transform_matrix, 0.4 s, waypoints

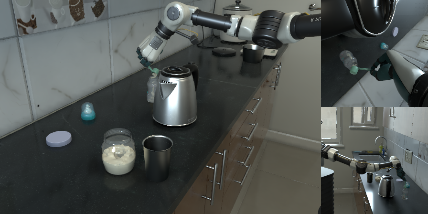R 433 -752 173, 15 -76 -63, 66 55 -51, 0, tips 17 41 124, 18 53 125, 7 45 63, -10 43 56, -22 41 51. Camera 685 302 488, -26 -87 -42, -96 28 1
matrix: -0.740 0.657 0.146 0.433 0.341 0.553 -0.761 -0.752 -0.580 -0.513 -0.633 0.173; gripper: 0.000; thumb: 0.017 0.041 0.124; index: 0.018 0.053 0.125; middle: 0.007 0.045 0.063; ring: -0.010 0.043 0.056; little: -0.022 0.041 0.051

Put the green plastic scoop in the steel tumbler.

matrix: -0.818 0.574 0.033 0.442 0.276 0.443 -0.853 -0.745 -0.505 -0.689 -0.521 0.159; thumb: 0.019 0.056 0.118; index: 0.019 0.037 0.118; middle: 0.007 0.044 0.063; little: -0.021 0.041 0.052
